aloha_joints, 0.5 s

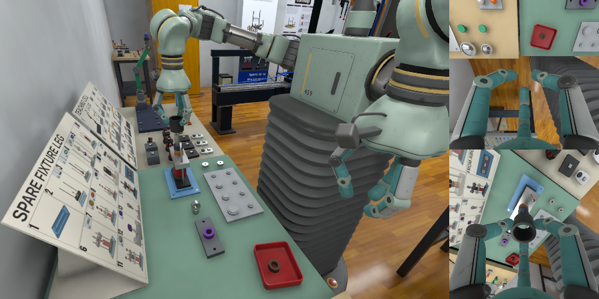R joints 107 28 -102 93 -108 103 32, 522 -128 243, 1 0 -100, -100 1 -1, 38, tips 0 -28 146, 23 13 146, -23 13 146. L joints 131 73 -112 127 -111 120 -48, 338 355 291, 0 0 -100, 49 -87 0, 29, tips 0 23 146, 20 -11 146, -20 -11 146. Torso joints 360. Base. Camera 630 490 505, -35 -79 -51, -92 38 4
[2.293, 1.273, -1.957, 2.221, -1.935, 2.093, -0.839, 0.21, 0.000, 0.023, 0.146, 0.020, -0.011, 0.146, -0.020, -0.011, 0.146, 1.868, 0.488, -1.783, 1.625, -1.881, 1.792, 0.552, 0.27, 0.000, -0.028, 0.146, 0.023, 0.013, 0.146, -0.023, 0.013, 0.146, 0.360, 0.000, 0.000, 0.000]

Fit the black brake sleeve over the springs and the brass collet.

[2.294, 1.274, -1.956, 2.223, -1.935, 2.094, -0.838, 0.21, 0.000, 0.022, 0.146, 0.020, -0.012, 0.146, -0.020, -0.011, 0.146, 1.801, 0.495, -1.795, 1.648, -1.917, 1.736, 0.596, 0.16, 0.000, -0.019, 0.143, 0.012, 0.006, 0.141, -0.011, 0.006, 0.141, 0.360, 0.000, 0.000, 0.000]
